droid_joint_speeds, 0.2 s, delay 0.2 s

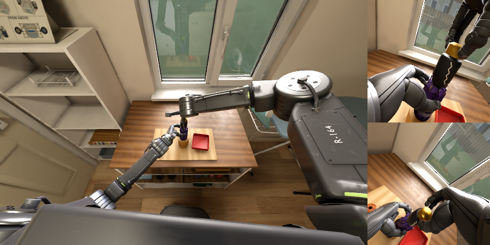R joints 94 11 -115 94 51 -62 94, 539 39 269, -1 0 -100, 99 11 -1, 35, tips 13 16 104, 20 63 105, 6 63 106, -8 34 55, -18 33 49. L joints 6 19 -34 95 -8 -27 101, 537 46 162, 41 -76 -50, -88 -47 0, 41, tips 13 -10 104, 20 -63 106, 5 -64 105, -8 -36 47, -18 -35 43. Torso joints 879. Base. Head 5 52. Camera 129 6 762, 61 5 -79, 8 -100 0

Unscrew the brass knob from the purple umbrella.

[-0.01, -0.01, 0.02, -0.03, 0.02, -0.02, 0.01, 0.57, 0.000, 0.000, 0.000, 0.000, 0.000, 0.000, 0.000, 0.000, 0.000, 0.000, 0.000, 0.000, 0.000, 0.000, 0.000, 0.00, 0.01, 0.00, 0.00, 0.01, 0.01, 0.00, 0.68, 0.000, 0.000, 0.000, 0.000, 0.000, 0.000, 0.000, 0.000, 0.000, 0.000, 0.000, 0.000, 0.000, 0.000, 0.000, 0.000, 0.000, 0.000, 0.00, 0.00, 0.00]
